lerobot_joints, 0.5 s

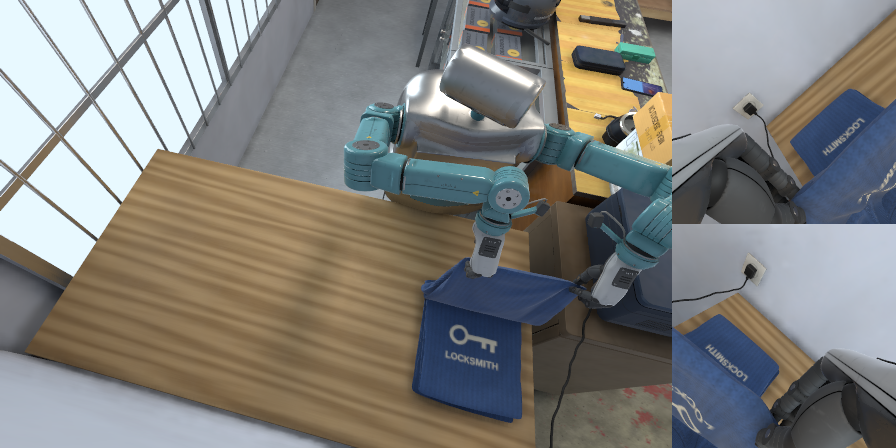R joints 128 13 -83 87 93 -98 82, 492 -4 321, -24 7 -97, 96 -11 -24, 2, tips 20 31 125, 22 50 125, 5 46 125. L joints 128 47 -86 96 96 -93 45, 518 223 321, -24 -1 -97, -96 11 24, 1, tips 14 -33 124, 21 -48 125, 4 -50 126. Torso joints 228. Base. Camera 839 -304 1045, -49 -3 -87, -13 99 4
{"right_j1.pos": 127.7, "right_j2.pos": 12.6, "right_j3.pos": -83.4, "right_j4.pos": 87.1, "right_j5.pos": 92.7, "right_j6.pos": -98.4, "right_j7.pos": 82.3, "right_grip.pos": 2, "right_thumb_x.pos": 19.6, "right_thumb_y.pos": 30.9, "right_thumb_z.pos": 124.8, "right_index_x.pos": 21.6, "right_index_y.pos": 49.5, "right_index_z.pos": 125.4, "right_middle_x.pos": 4.6, "right_middle_y.pos": 46.0, "right_middle_z.pos": 124.9, "left_j1.pos": 127.8, "left_j2.pos": 47.0, "left_j3.pos": -86.0, "left_j4.pos": 96.2, "left_j5.pos": 95.8, "left_j6.pos": -93.3, "left_j7.pos": 44.9, "left_grip.pos": 1, "left_thumb_x.pos": 13.6, "left_thumb_y.pos": -32.9, "left_thumb_z.pos": 124.4, "left_index_x.pos": 21.2, "left_index_y.pos": -48.0, "left_index_z.pos": 124.9, "left_middle_x.pos": 3.5, "left_middle_y.pos": -49.6, "left_middle_z.pos": 125.8, "t1.pos": 227.9, "forward.pos": 0.0, "left.pos": 0.0, "turn_left.pos": 0.0}

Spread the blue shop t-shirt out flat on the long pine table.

{"right_j1.pos": 132.3, "right_j2.pos": 12.5, "right_j3.pos": -83.2, "right_j4.pos": 88.2, "right_j5.pos": 95.9, "right_j6.pos": -99.5, "right_j7.pos": 83.4, "right_grip.pos": 0, "right_thumb_x.pos": 19.8, "right_thumb_y.pos": 72.8, "right_thumb_z.pos": 104.3, "right_index_x.pos": 16.9, "right_index_y.pos": 22.0, "right_index_z.pos": 109.2, "right_middle_x.pos": 5.2, "right_middle_y.pos": 32.9, "right_middle_z.pos": 116.7, "left_j1.pos": 130.9, "left_j2.pos": 48.0, "left_j3.pos": -84.1, "left_j4.pos": 98.4, "left_j5.pos": 97.5, "left_j6.pos": -96.4, "left_j7.pos": 46.5, "left_grip.pos": 0, "left_thumb_x.pos": 20.5, "left_thumb_y.pos": -74.5, "left_thumb_z.pos": 103.3, "left_index_x.pos": 17.5, "left_index_y.pos": -22.0, "left_index_z.pos": 109.8, "left_middle_x.pos": 5.4, "left_middle_y.pos": -35.8, "left_middle_z.pos": 117.7, "t1.pos": 229.3, "forward.pos": 0.0, "left.pos": 0.0, "turn_left.pos": 0.0}
